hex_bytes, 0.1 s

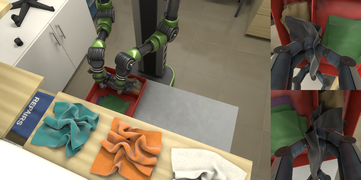R -247 1052 630, 19 98 10, 35 -17 92, 0, tips 0 -9 143, 12 8 145, -12 8 145. L -150 1026 579, -4 98 20, -40 17 -90, 0, tips 0 7 143, 12 -11 145, -12 -9 145. Base. Camera 1183, -7 88 48, 100 8 0

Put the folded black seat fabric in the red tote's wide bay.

8067BB82080F80E7F4FF580080080080080080080080080080985681E7CF808802FFF800800800800800800800800800800800800
